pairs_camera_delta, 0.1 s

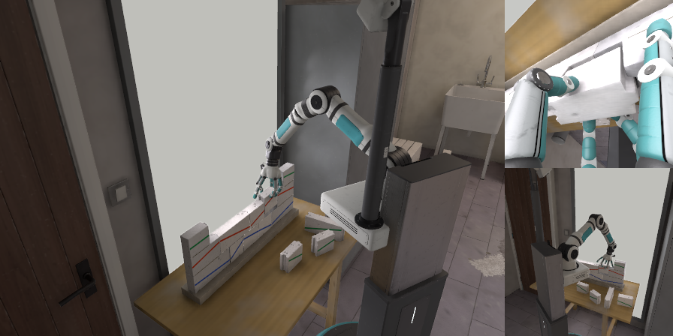R 81 131 1759, -10 97 21, 87 19 -46, 44, tips 0 -34 146, 99 -32 140, 17 24 145, -15 21 144, -89 -29 145. Base. Camera 1141, -3 -89 -45

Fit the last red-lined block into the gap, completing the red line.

position x=+0 y=+14 z=+7 rotation rx=+0.2 ry=+0.0 rz=+0.1 grip=-15 thumb thumb_x=+0 thumb_y=+28 thumb_z=-15 index index_x=+0 index_y=+0 index_z=+0 middle middle_x=+3 middle_y=-21 middle_z=-8 ring ring_x=-5 ring_y=-21 ring_z=-8 little little_x=+0 little_y=+0 little_z=+0 | base forward=+0 left=+0 turn_left=+0.0
